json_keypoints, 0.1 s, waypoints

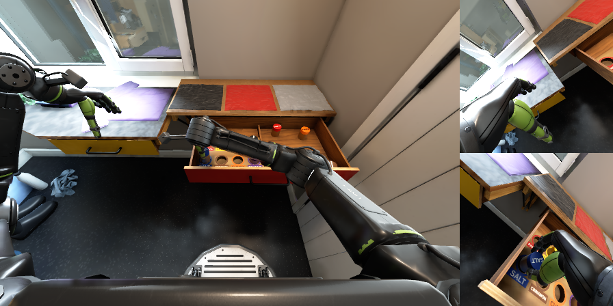R 494 108 79, 0 1 -100, 99 13 1, 32, tips 15 21 124, 24 68 125, 6 70 125, -10 43 56, -22 42 51. L 480 383 239, 0 0 -100, -100 0 0, 96, tips 15 12 123, 21 -106 124, 4 -106 125, -13 -107 122, -28 -104 102. Base. Head 0 50. Camera 99 3 542, 64 0 -77, 0 -100 0
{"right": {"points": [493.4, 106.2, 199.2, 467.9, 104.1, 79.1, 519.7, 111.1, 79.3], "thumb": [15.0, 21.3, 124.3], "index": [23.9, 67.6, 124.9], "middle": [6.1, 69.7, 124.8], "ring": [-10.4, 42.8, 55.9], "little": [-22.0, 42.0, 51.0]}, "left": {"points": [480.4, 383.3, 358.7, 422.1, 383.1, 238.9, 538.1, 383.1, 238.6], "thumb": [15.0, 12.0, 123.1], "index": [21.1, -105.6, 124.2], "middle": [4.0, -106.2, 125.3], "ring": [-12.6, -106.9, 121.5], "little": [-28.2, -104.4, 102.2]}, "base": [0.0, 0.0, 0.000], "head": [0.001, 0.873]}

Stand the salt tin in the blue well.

{"right": {"points": [494.5, 106.3, 197.1, 476.4, 105.2, 77.0, 513.5, 110.2, 77.2], "thumb": [16.0, 38.7, 120.3], "index": [22.9, 60.9, 123.1], "middle": [5.8, 60.4, 121.7], "ring": [-10.6, 42.4, 56.0], "little": [-21.4, 41.2, 51.2]}, "left": {"points": [479.7, 382.9, 359.1, 421.6, 382.8, 239.2, 537.6, 382.8, 239.1]}, "base": [-0.1, 0.2, 0.000], "head": [0.004, 0.872]}
